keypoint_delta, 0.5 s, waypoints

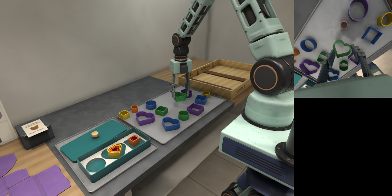R 152 450 943, 0 100 0, 97 0 23, 61. Base. Camera 535, -2 44 90, 100 6 0

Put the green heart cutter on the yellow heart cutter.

R417478403520499480483499519
